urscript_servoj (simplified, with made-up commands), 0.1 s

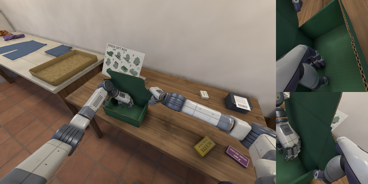R joints 38 49 -55 118 18 -51 66, 562 -127 140, 30 31 -90, 93 11 34, 43, tips 15 18 124, 21 77 126, 4 76 125, -13 76 121, -27 78 109. L joints 48 6 -35 54 64 -80 -79, 611 19 18, 9 -2 -100, 17 99 -1, 29, tips 11 -24 124, 20 -66 125, 4 -69 125, -13 -69 122, -24 -71 109. Torso joints 705. Base. Head -7 45. Camera 129 -11 640, 71 -9 -70, -12 -99 0
right: servoj([0.6653, 0.8579, -0.9684, 2.0658, 0.3221, -0.8914, 1.1471])
right: rq_move(140)
right: set_thumb([0.015, 0.018, 0.124])
right: set_index([0.021, 0.077, 0.126])
right: set_middle([0.004, 0.076, 0.125])
right: set_ring([-0.013, 0.076, 0.121])
right: set_little([-0.027, 0.078, 0.109])
left: servoj([0.8291, 0.0974, -0.6143, 0.9479, 1.1161, -1.4026, -1.3760])
left: rq_move(179)
left: set_thumb([0.011, -0.024, 0.124])
left: set_index([0.020, -0.066, 0.125])
left: set_middle([0.004, -0.069, 0.125])
left: set_ring([-0.013, -0.069, 0.122])
left: set_little([-0.024, -0.071, 0.109])
set_torso([0.705])
set_base([0.000, 0.000, 0.0000])
set_head([-0.1248, 0.7808])

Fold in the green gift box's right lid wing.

right: servoj([0.6726, 0.6951, -0.9996, 2.0180, 0.0494, -1.0822, 1.2155])
right: rq_move(141)
right: set_index([0.022, 0.076, 0.126])
left: servoj([0.8347, 0.0885, -0.6128, 0.9186, 1.1197, -1.3971, -1.3837])
left: rq_move(181)
left: set_thumb([0.015, -0.026, 0.125])
left: set_index([0.020, -0.069, 0.126])
left: set_middle([0.004, -0.068, 0.125])
left: set_ring([-0.013, -0.070, 0.122])
left: set_little([-0.028, -0.072, 0.109])
set_base([0.000, 0.000, -0.0003])
